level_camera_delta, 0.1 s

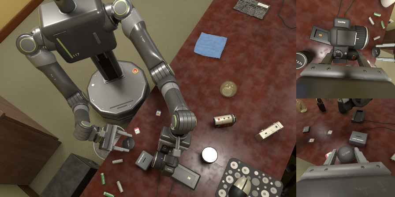R -214 946 200, 78 61 -14, -17 0 -99, 57. L -25 875 149, -28 91 -31, -93 -19 30, 69. Camera 1008, -11 91 40, 99 13 0

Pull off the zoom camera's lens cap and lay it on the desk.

R495533503502500505489 L497500498500501495486
